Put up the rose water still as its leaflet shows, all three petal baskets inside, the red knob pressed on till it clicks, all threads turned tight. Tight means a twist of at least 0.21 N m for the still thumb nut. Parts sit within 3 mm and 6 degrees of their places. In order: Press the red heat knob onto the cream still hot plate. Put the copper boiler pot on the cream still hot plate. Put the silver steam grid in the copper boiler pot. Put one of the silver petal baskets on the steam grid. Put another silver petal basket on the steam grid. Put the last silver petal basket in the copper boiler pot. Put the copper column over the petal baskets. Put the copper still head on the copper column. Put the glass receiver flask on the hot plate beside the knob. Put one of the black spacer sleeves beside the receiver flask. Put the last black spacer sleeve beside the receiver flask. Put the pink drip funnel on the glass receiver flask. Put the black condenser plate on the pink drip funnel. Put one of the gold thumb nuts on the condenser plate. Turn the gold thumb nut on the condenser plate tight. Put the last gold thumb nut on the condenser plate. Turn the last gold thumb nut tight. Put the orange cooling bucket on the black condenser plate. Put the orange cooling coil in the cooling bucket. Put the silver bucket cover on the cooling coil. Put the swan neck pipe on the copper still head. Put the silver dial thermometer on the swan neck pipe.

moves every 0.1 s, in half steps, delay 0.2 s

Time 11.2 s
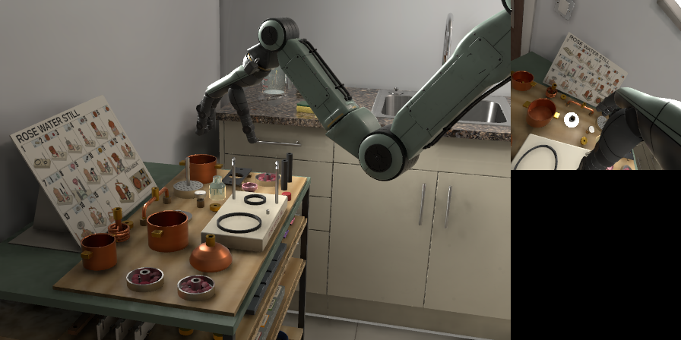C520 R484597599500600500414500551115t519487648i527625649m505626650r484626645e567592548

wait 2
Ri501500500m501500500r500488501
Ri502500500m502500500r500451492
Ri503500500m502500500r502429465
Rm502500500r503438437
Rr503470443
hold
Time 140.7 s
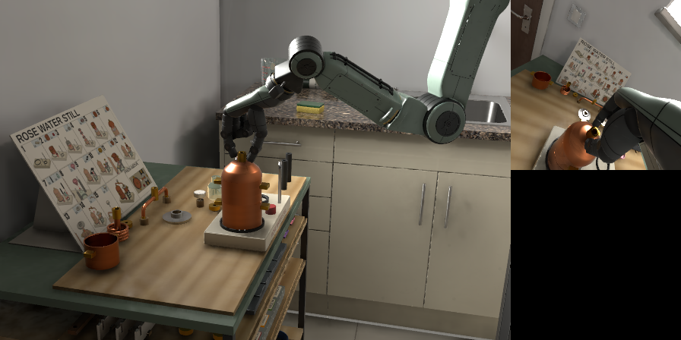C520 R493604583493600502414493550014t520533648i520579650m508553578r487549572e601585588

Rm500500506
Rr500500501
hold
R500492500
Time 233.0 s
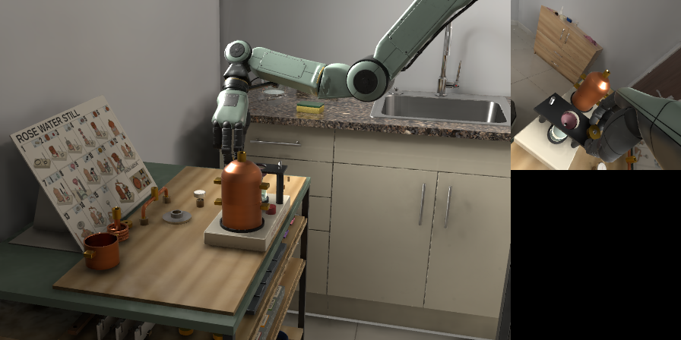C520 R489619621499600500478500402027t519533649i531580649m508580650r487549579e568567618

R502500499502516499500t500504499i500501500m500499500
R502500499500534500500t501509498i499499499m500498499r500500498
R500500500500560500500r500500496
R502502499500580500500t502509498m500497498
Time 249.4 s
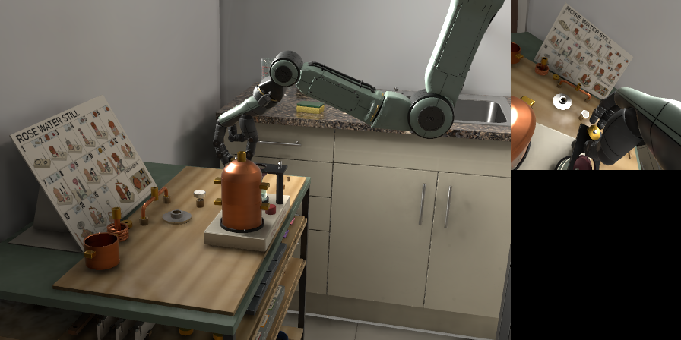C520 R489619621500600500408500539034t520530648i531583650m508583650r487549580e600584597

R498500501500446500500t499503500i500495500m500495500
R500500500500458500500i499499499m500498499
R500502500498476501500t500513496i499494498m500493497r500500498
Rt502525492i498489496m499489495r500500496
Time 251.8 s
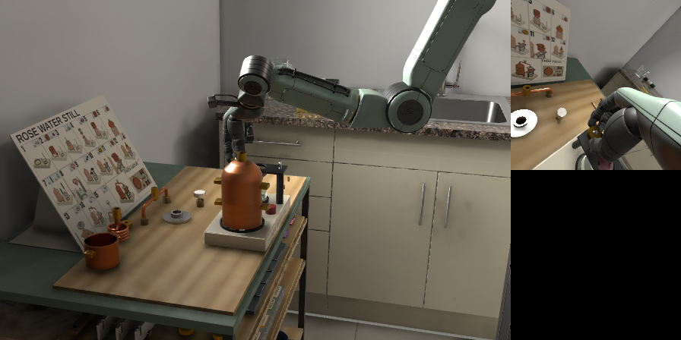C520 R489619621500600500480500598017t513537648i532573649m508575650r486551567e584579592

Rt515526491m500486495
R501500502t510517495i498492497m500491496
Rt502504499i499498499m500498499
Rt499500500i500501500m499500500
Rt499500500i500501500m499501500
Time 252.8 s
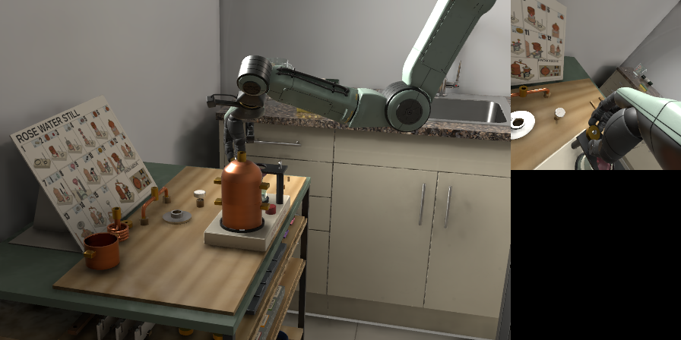C520 R489619621500600500481500598022t513534648i531576650m508576650r486551567e584579592

Rt506494501i500505500m500505500r501497508
Rt504498501r501499507
Rt503500500r500500506
Rm501500500
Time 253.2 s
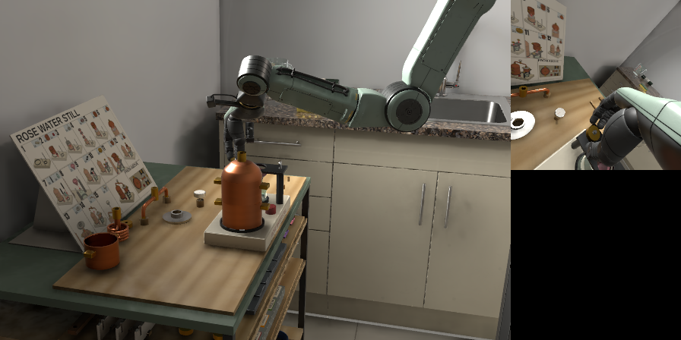C520 R489619621500600500481500598037t518527649i530583650m508584650r487548574e584579592

Rt501501500
Rt500501500
Rt499501500
hold
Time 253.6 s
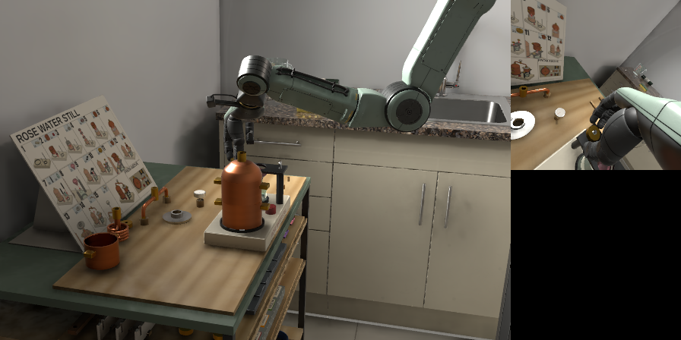C520 R489619621500600500481500598037t520527649i531584650m509585650r487548579e584579592

R500496500t499501500
R500484500
R496470501
R487456510500496500500
R471452520498490501500
R454464531499482503500
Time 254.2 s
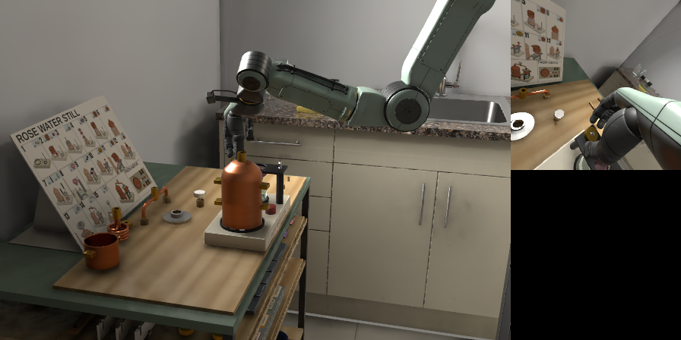C520 R489616621500600500481500598036t519528649i531584650m509585650r487548579e583579592

R445476535500480504500
R451486533499482503500
R459492527499484503500
R471496518500490504500
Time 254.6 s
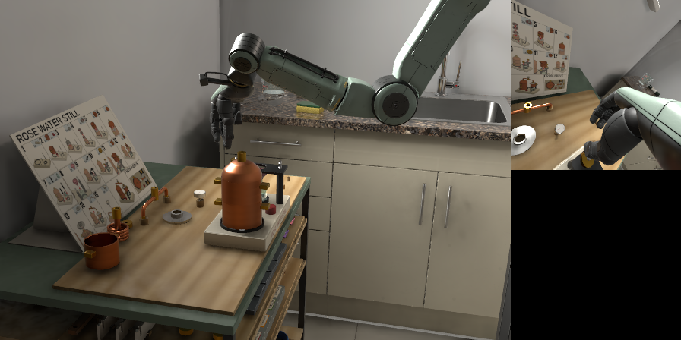C520 R480608627498600500470500595036t519528649i531584650m509585650r487548579e576576595

R485498510500494504500
R495498504
hold
R500500500500500500500
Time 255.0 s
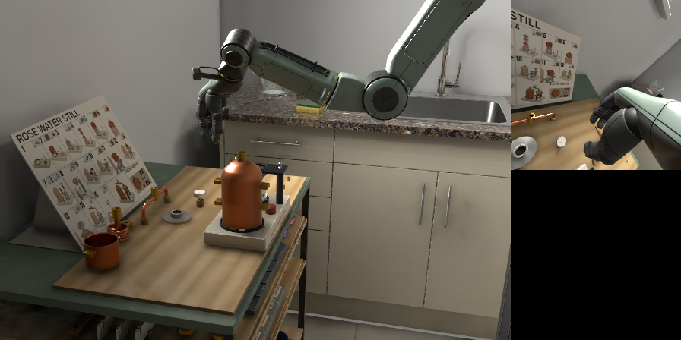C520 R473606632497600498462500592036t519528649i531584650m509585650r487548579e573574598

hold
hold
B500500504
B500500510
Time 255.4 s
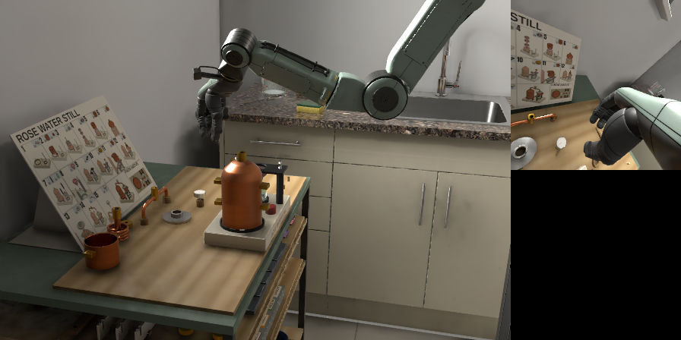C520 R473606632496600498461500592036t519528649i531584650m509585650r487548579e573574598

B500500516
R499500498 B500500522
R499500496 B500500528
B500500533
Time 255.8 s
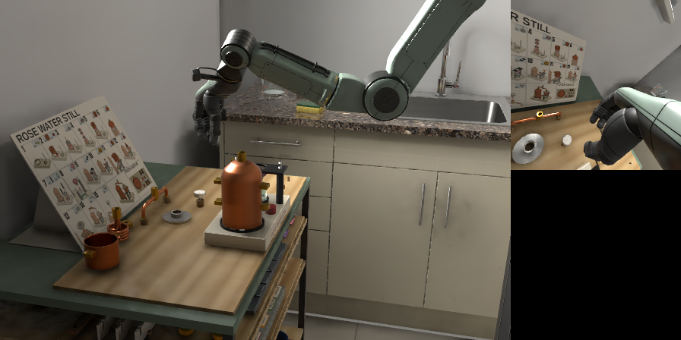C520 R471606626496600498458500591036t519528649i531584650m509585650r487548579e573574596

B500500538
B500500543
B500500547
R500500498 B500500552
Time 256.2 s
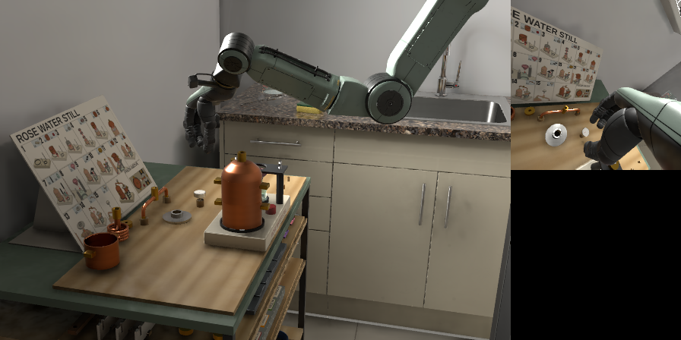C520 R468606607497600498449500586036t519528649i531584650m509585650r487548579e572574589

B500500556
B500500559
B500500561
R502500500 B500500564
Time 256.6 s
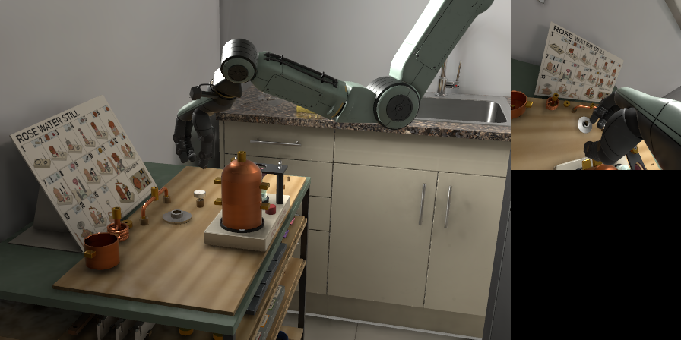C520 R467606579497600497435500576036t519528649i531584650m509585650r487548579e573574578

B500500566
B500500568
B500500568
B500500568
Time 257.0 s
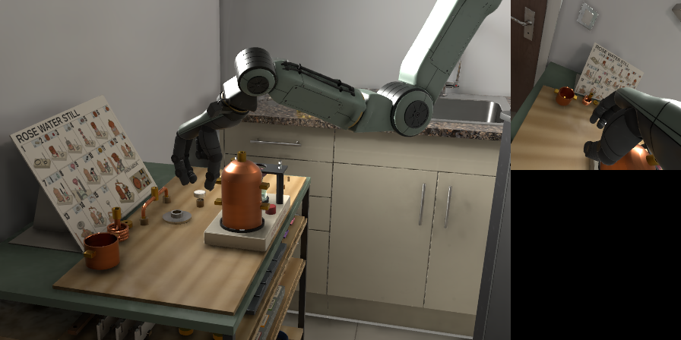C520 R473606544498600497421500562036t519528649i531584650m509585650r487548579e576574565

B500500568
B500500568
B500500567
B500500565
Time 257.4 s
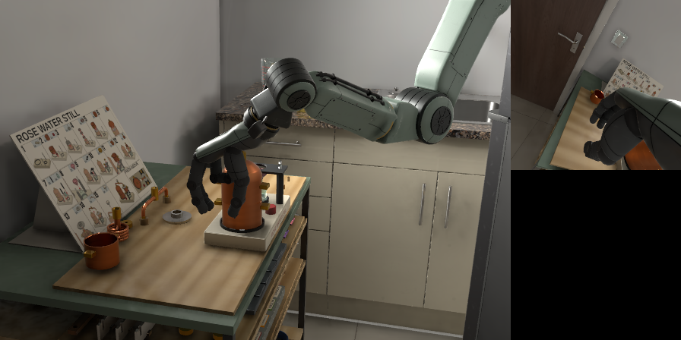C520 R486606509498600497410500544036t519528649i531584650m509585650r487548579e582574551

B500500563
B500500560
B500500556
B500500553
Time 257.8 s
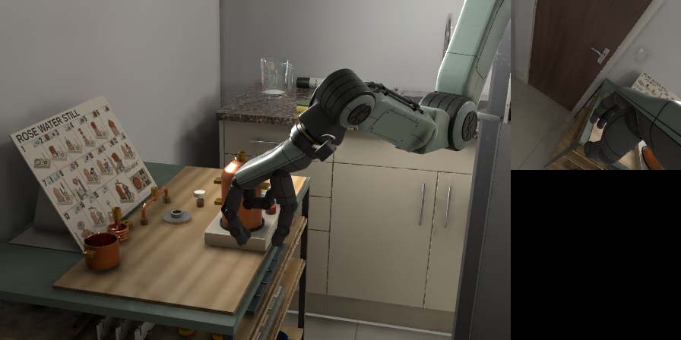C520 R504606480499600496403500525036t519528649i531584650m509585650r487548579e591574540

B500500549
B500500545
B500500539
B500500534
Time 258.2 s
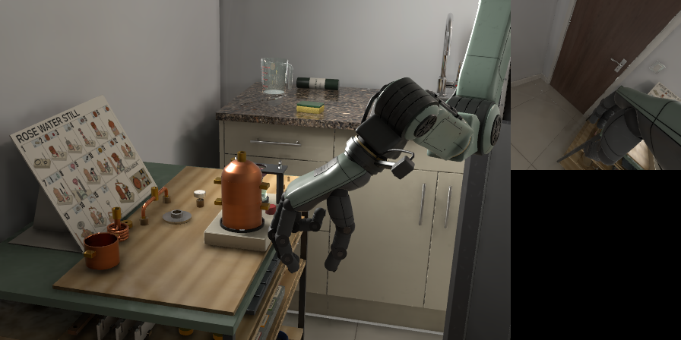C520 R523606459500600496400500510036t519528649i531584650m509585650r487548579e599574532

R499500501 B500500529
B500500524
B500500518
R497500503 B500500512
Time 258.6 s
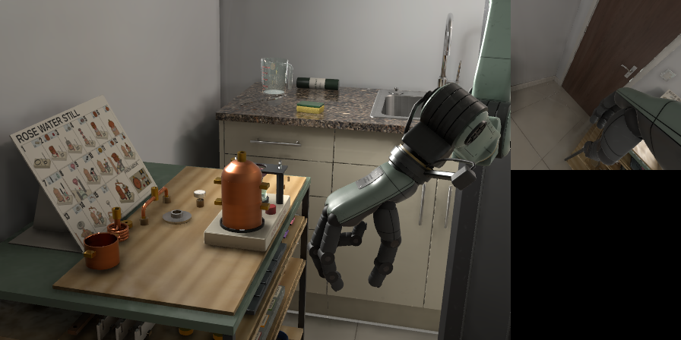C520 R535606449500600496400500501036t519528649i531584650m509585650r487548579e606574528

B500500506
B503500502
B512500500
B523500499
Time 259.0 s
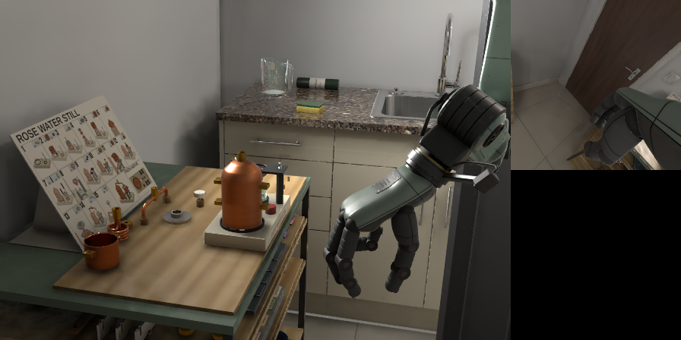C520 R541606445500600496400500496036t519528649i531584650m509585650r487548579e608574527

R496504493 B534500499
B543500500
B551500500
B555500500
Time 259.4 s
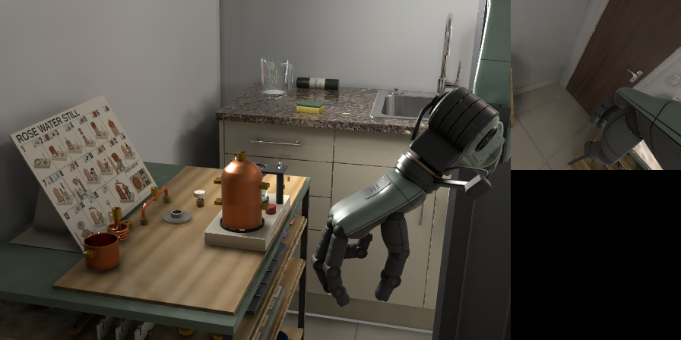C520 R534606436500600496400500496036t519528649i531584650m509585650r487548579e603574519

B556500500
B555500500
B552500500
B547500500
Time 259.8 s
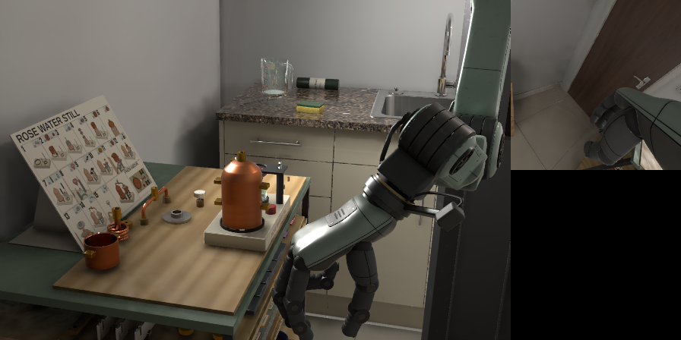C520 R520607416500600496400500496036t519528649i531584650m509585650r487548579e589574500

B539500500
B529500500
B517500500
hold
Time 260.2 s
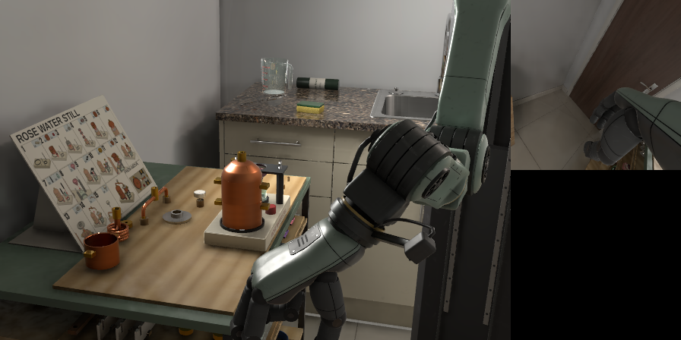C520 R508607399500600496400500496036t519528649i531584650m509585650r487548579e577574483

B500500496
B499500491
B500500484
B501500479
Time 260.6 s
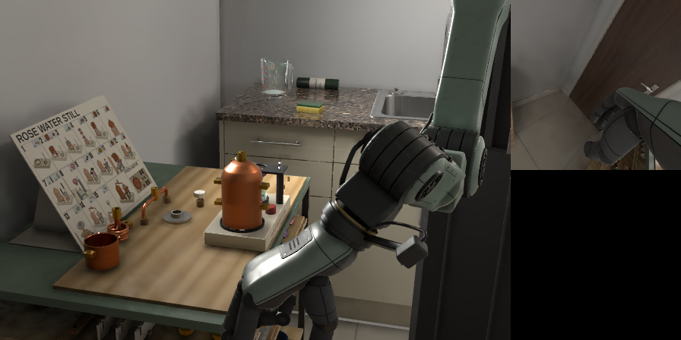C520 R506606399500600496400500497036t519528649i531584650m509585650r487548579e574574479

R496502499 B501500473
B500500468
B499500462
B500500458
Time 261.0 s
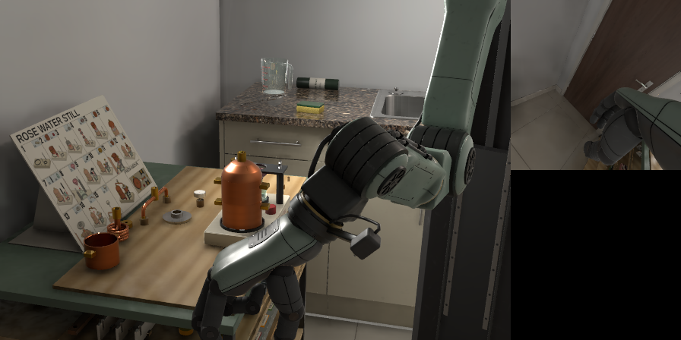C520 R496607406500600496400500504036t519528649i531584650m509585650r487548579e570574481

B500500453
R497502500 B500500449
B500500445
B500500441
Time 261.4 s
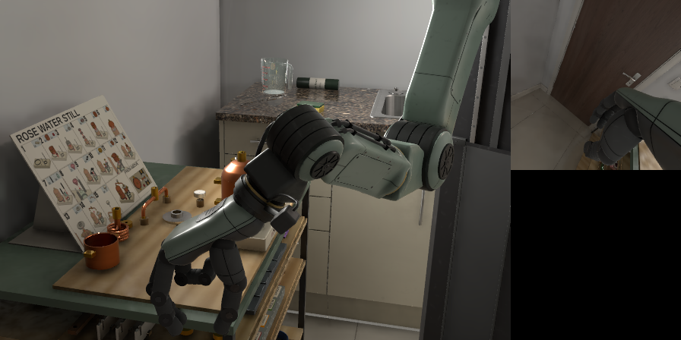C520 R479606423499600496402500518036t519528649i531584650m509585650r487548579e563574487

B500500439
B500500436
B500500434
B500500432
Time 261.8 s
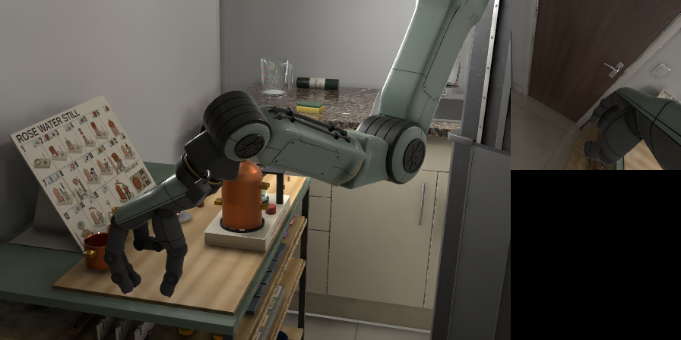C520 R462606445499600496406500533036t519528649i531584650m509585650r487548579e554574496

B500500432
B500500432
B500500432
B500500432
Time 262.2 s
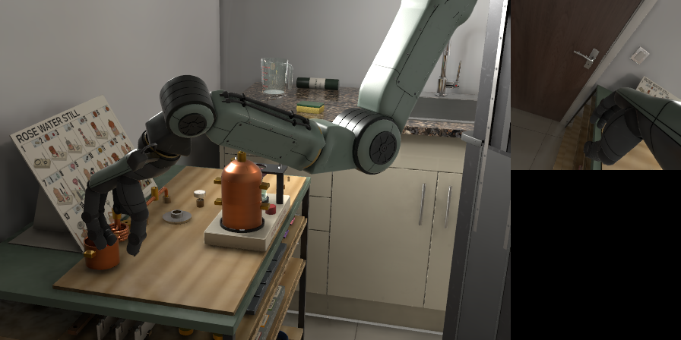C520 R444606481498600497416500554036t519528649i531584650m509585650r487548579e546574508

R500500500 B500500433
B500500435
B500500437
B500500439
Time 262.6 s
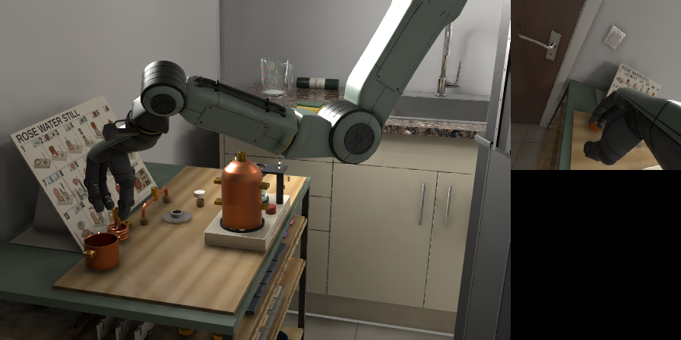C520 R435606517497600497429500570036t519528649i531584650m509585650r487548579e541574522

B500500443
B500500447
B500500450
B500500455
